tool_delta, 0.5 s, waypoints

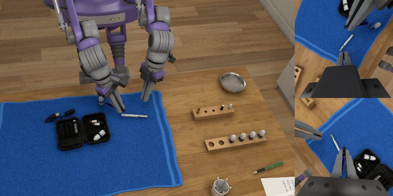R -27 857 618, 36 93 -10, -55 12 -83, 8. L 62 843 663, -14 97 -20, -69 5 72, 4. Camera 946, 7 79 61, 100 -8 0

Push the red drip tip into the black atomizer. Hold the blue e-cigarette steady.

R500582447514526539496 L665479495499518461496
